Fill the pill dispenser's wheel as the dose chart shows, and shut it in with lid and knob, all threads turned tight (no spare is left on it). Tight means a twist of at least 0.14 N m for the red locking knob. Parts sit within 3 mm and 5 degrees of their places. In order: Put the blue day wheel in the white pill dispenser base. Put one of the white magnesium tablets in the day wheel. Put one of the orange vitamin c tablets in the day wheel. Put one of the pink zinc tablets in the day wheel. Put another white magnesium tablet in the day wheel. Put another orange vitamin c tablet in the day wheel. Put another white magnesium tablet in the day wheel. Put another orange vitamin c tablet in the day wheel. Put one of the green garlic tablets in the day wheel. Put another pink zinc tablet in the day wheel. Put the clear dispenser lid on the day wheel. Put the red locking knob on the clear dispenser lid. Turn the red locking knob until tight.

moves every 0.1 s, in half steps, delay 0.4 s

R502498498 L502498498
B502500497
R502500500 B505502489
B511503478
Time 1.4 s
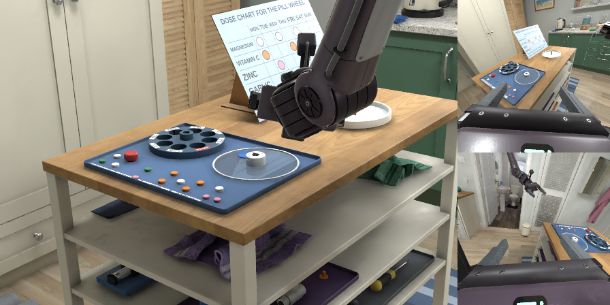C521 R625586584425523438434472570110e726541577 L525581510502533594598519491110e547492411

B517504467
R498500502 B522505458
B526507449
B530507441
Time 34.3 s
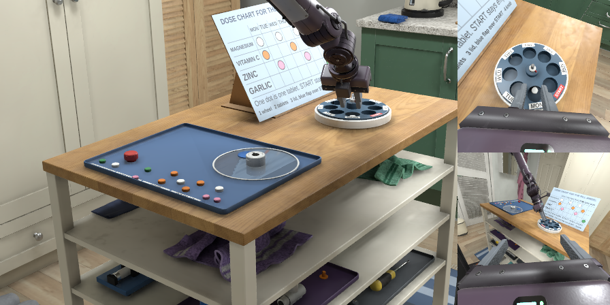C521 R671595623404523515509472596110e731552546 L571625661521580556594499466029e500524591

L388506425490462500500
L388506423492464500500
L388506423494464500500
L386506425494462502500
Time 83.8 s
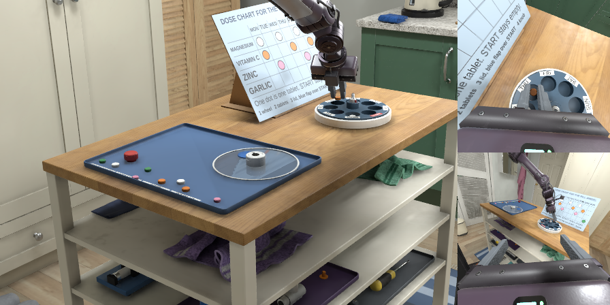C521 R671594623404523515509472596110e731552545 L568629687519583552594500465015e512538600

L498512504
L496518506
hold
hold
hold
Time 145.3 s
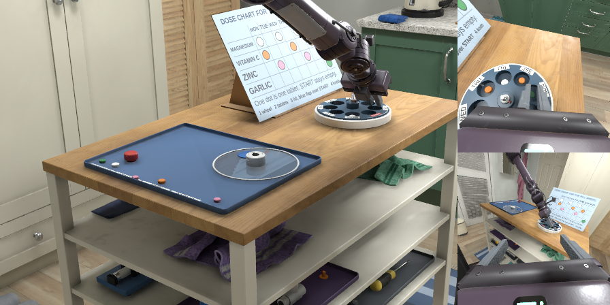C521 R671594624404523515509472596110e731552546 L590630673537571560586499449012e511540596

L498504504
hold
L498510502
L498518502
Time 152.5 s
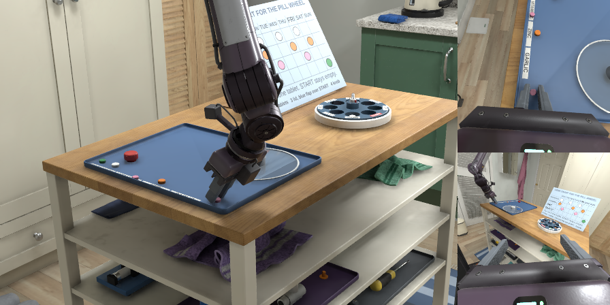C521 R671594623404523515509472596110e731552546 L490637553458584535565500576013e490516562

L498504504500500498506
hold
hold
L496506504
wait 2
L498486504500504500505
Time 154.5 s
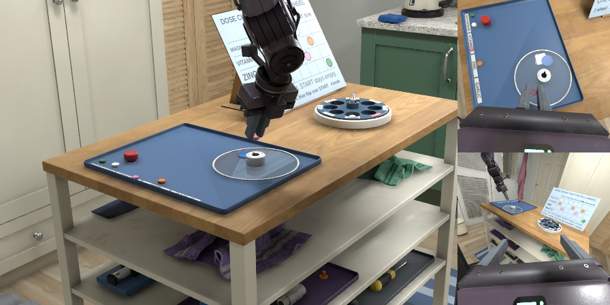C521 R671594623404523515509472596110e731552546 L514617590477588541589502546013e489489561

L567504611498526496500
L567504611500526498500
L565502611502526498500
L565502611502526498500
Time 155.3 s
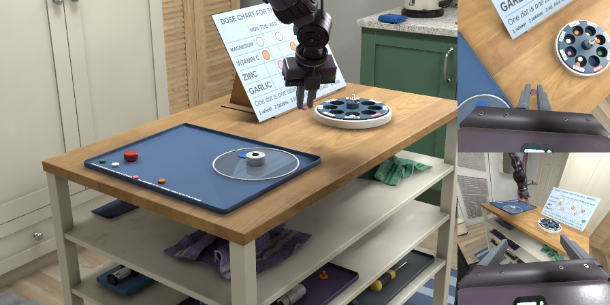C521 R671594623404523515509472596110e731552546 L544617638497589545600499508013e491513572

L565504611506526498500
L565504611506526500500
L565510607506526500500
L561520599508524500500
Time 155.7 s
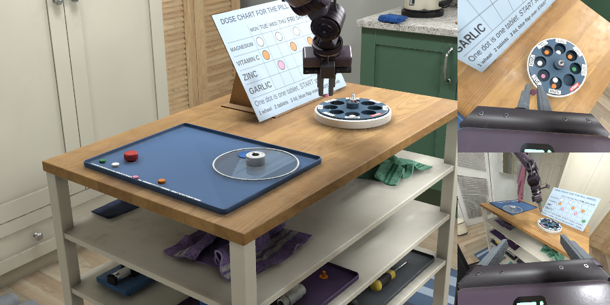C521 R671594623404523515509472596110e731552546 L560617663507588547599498488013e499526587

L544540574508522500500
L526554549506518500500
L511548523504512500500
L502534508504506498500
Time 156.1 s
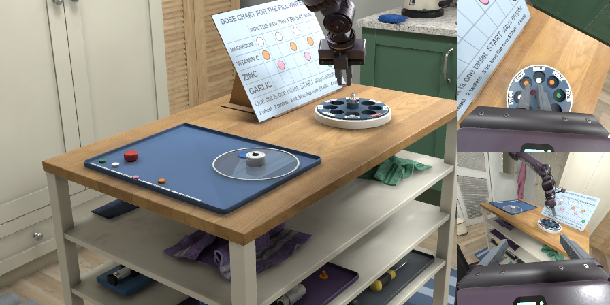C521 R671594623404523515509472596110e731552545 L575619685517586548595499469013e512535602

L498524502
L496518502500502500500
hold
L498508504
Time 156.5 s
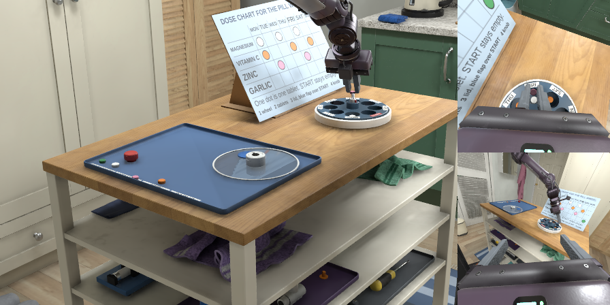C521 R671594623404523515509472596110e731552545 L579627692522584550591500459013e518539605

hold
hold
hold
L500510502
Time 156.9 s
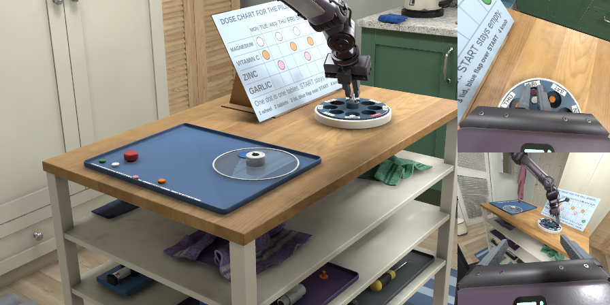C521 R671594623404523515509472596110e731552545 L579629692523584550591500458013e519540606

L502514502
L502512504
L500510504
hold
hold
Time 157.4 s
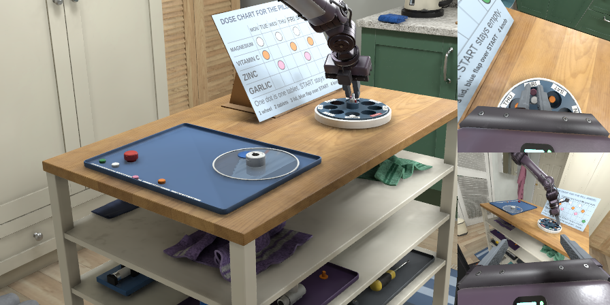C521 R671594623404523515509472596110e731552545 L579630692523584550591500458013e519540606

hold
L496506504500500500509
hold
hold
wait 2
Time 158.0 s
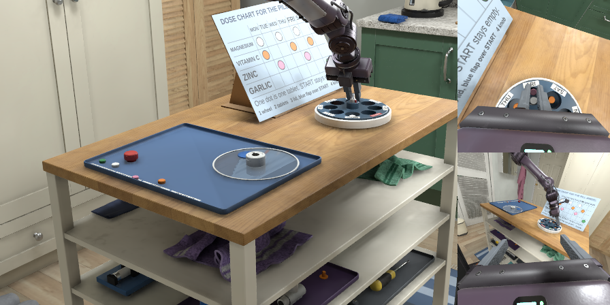C521 R671594623404523515509472596110e731552545 L579631692523584550591500458013e520541606

L498504504500500500510
L498504504500500500504
hold
hold
hold
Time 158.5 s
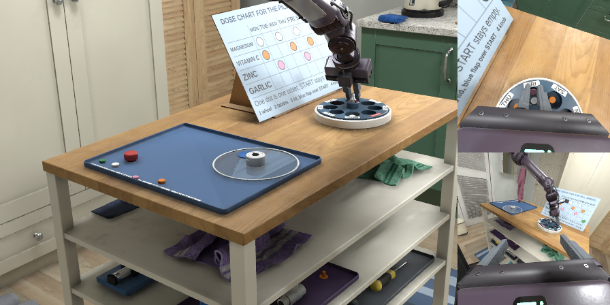C521 R671594623404523515509472596110e731552545 L579631692523584550591500458020e520541606

L498506504500500500507
hold
hold
hold
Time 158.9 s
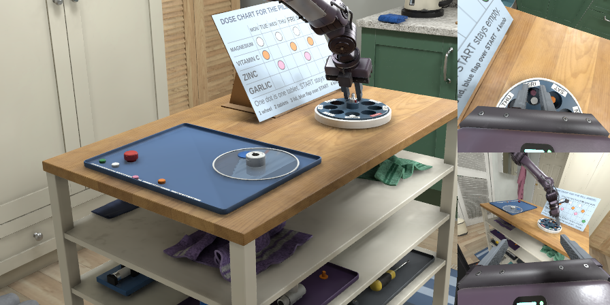C521 R671594623404523515509472596110e731552545 L579631692523584550591500458017e520540606

hold
hold
L498500502
L498494502
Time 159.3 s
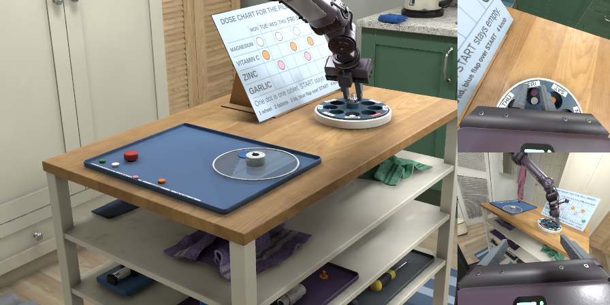C521 R671594623404523515509472596110e731552545 L579631692522584550591501458025e520541606

L498496504
L500502504498500500521
hold
hold
hold
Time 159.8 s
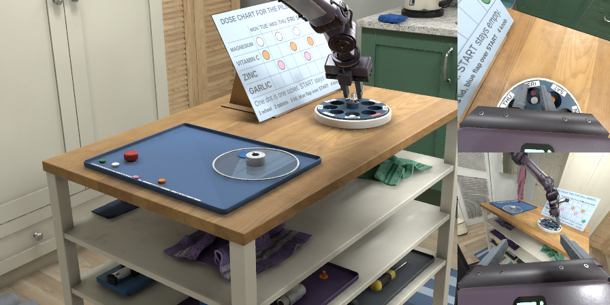C521 R671594623404523515509472596110e731552545 L579629692522584550591501458025e519540605

hold
hold
hold
hold
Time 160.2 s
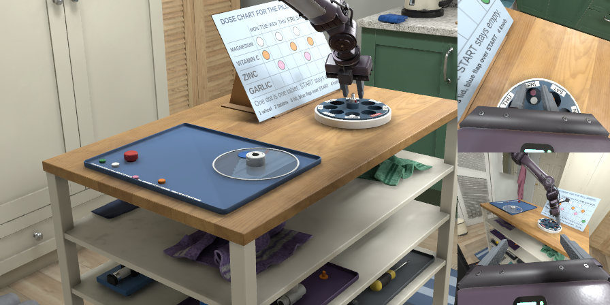C521 R671594623404523515509472596110e731552545 L579629692522584549591500458045e519540606

L496486502
L492468496496502502519
L477454475492506506500
L460452450490508508500
L442468425488510511500
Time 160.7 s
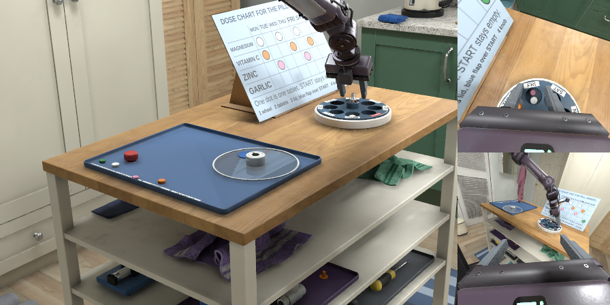C521 R671594623404523515509472596110e731552545 L579628692522584549591500458046e518539606

L429490407487510513500
L423504400485510513500
L425510398485512511500
L425510400484512509500
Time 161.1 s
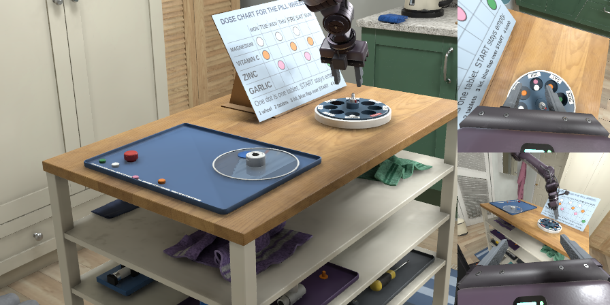C521 R671594623404523515509472596110e731552545 L571618681519588543588503453063e508532600

L425508398485512511500
L425508398487512511500
L425508398486512509500
L423506400484510509500
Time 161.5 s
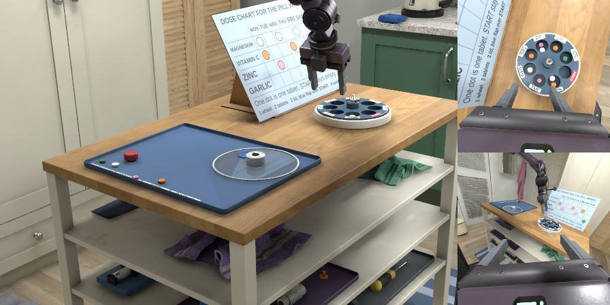C521 R671594623404523515509472596110e731552546 L555618658515594532584505446065e497522587

L423506400484510509500
L423508400484512509500
L425506402484512509500
L427508401484512509500
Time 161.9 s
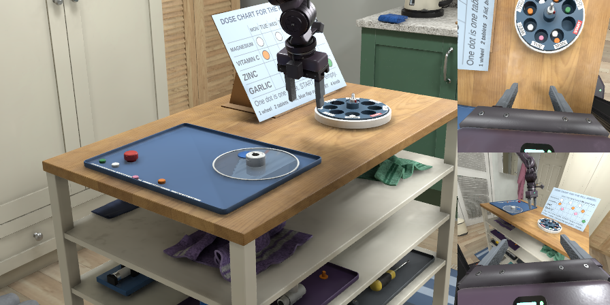C521 R671594623404523515509472596110e731552546 L541618638510597523579506439065e492514577

L429510407486512507500e499442448
L440512423486510505500
L453514442490506504500
L468518462492504504500
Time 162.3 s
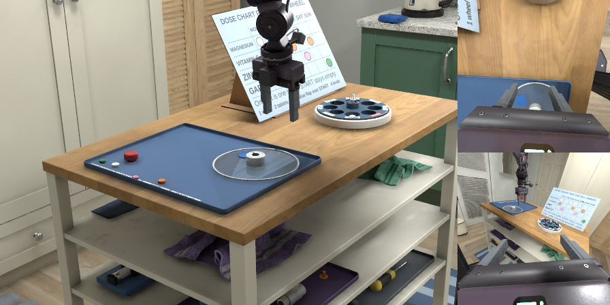C521 R671594623404523515509472596110e731552546 L524618615505599511573504432065e489501565

L481516481494504502500
L490514492
L494512498
hold
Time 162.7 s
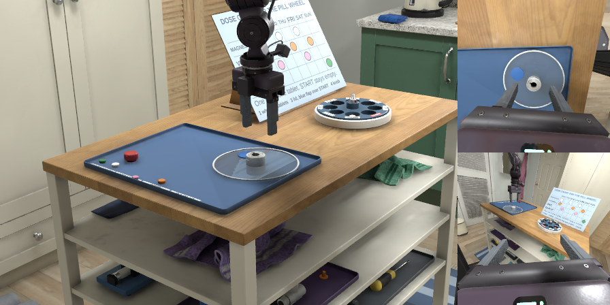C521 R671594623404523515509472596110e731552546 L512621598501600502568501427065e489494559

L496508502
hold
hold
hold
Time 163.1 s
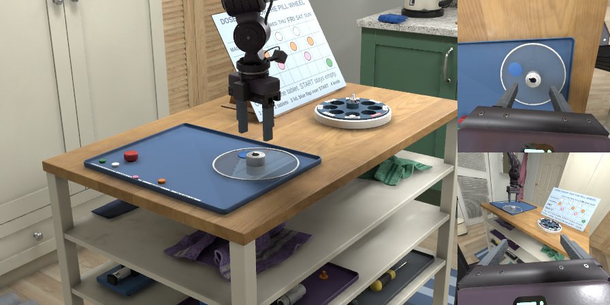C521 R671594623404523515509472596110e731552546 L511622597501600501567500426065e489494559

L498522502498500502500
L496540504
L496554504
L496556504
L496548504
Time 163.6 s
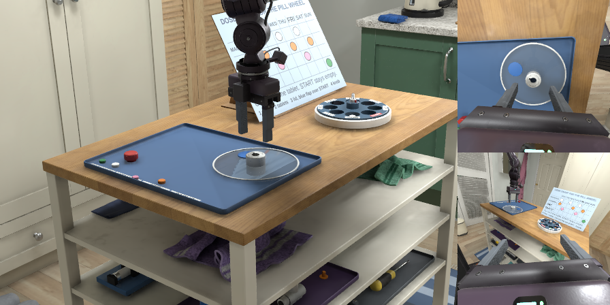C521 R671594623404523515509472596110e731552546 L511623597500600501567500426065e489496560

L496536502
L498522502
hold
hold
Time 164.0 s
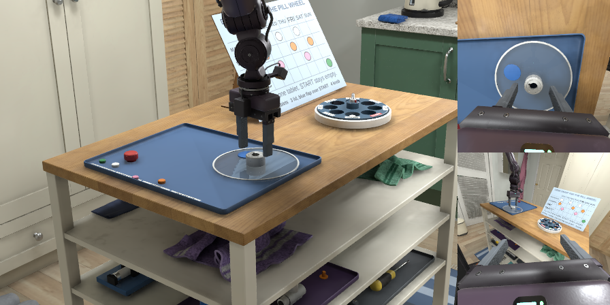C521 R671594623404523515509472596110e731552546 L511633597500600500567500426065e489503565

L496504502498500500469
hold
hold
hold
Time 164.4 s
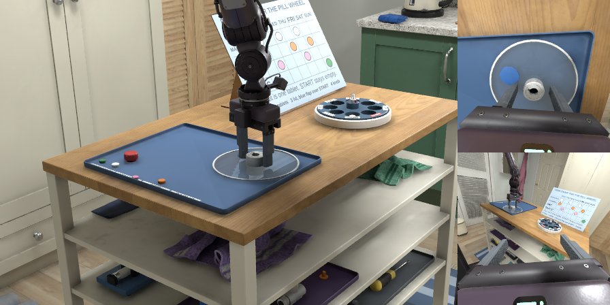C521 R671594623404523515509472596110e731552546 L511637597500600500567500426065e489505566

hold
hold
hold
L498504504500502500492
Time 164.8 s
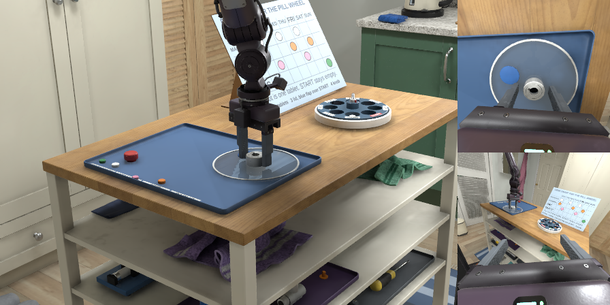C521 R671594623404523515509472596110e731552546 L511637597500600499567500426047e489505567

hold
L498504502
hold
hold
hold
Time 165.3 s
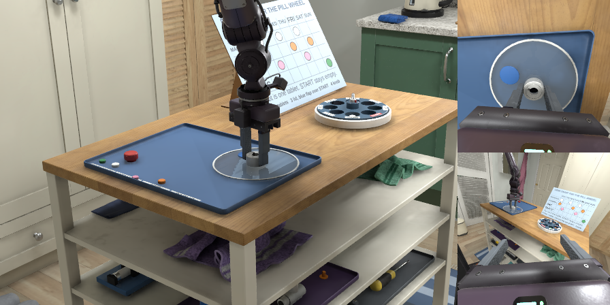C521 R671594623404523515509472596110e731552546 L511637597500600499566500425041e489505567

L498486504500490500500
L500466506500476500500
L502448510500462500500
L509438516500450500500
L517444527500442500500
L524458535500440500500
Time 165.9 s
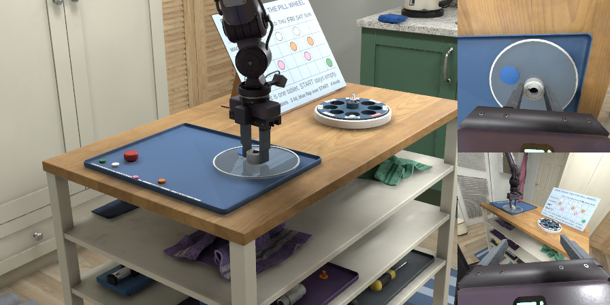C521 R671594623404523515509472596110e731552546 L511633597500600500573500432041e489502565

L528470541500440500500
L532482546500438500500
L538492550498438500500
L539498552500438500500
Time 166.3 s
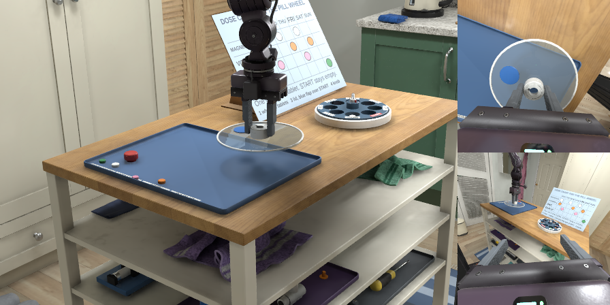C521 R671594623404523515509472596110e731552546 L515621601500600500592500462041e489497561

L541502554500438500500
L543506556500438500500
L543506558500438500500
L543506556500438500500
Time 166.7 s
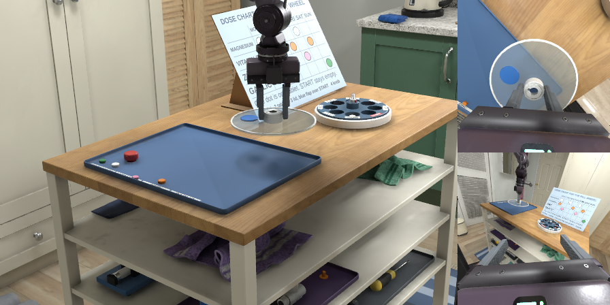C521 R671594623404523515509472596110e731552546 L524616612500600500599500514041e489503567

L543506556500438502500
L543506556500438502500
L543506556500438500500e522530549
L543506556500438500500
